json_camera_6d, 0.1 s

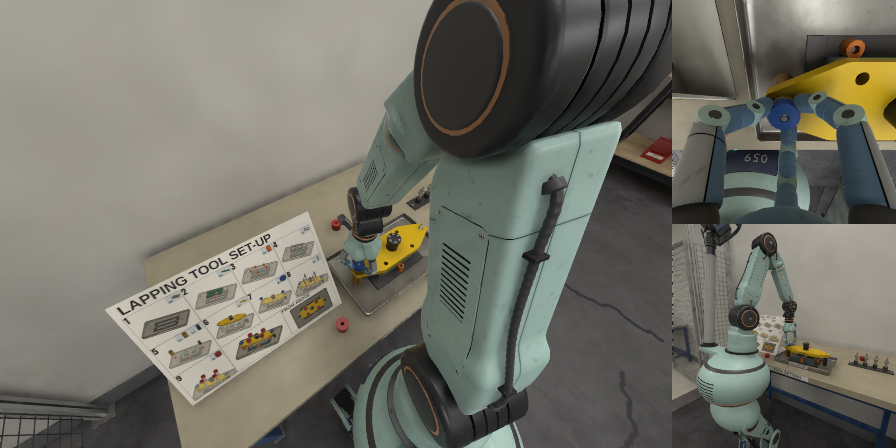R 66 117 681, 0 64 77, 100 -7 6, 23, tips 0 -20 146, 19 8 146, -12 13 145. Base. Camera 694, 0 -64 -77
{"arm": {"position": [0.066, 0.117, 0.681], "rotation": [-0.089, -0.766, 0.636, 0.996, -0.068, 0.058], "gripper": 0.023, "thumb": [0.000, -0.020, 0.146], "index": [0.019, 0.008, 0.146], "middle": [-0.012, 0.013, 0.145]}, "base": [0.000, 0.000, 0.000]}

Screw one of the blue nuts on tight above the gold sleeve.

{"arm": {"position": [0.064, 0.116, 0.679], "rotation": [0.206, -0.753, 0.625, 0.979, 0.159, -0.132], "gripper": 0.008, "thumb": [0.000, 0.011, 0.127], "index": [-0.020, -0.010, 0.116], "middle": [0.015, -0.014, 0.119]}, "base": [0.000, 0.000, 0.000]}
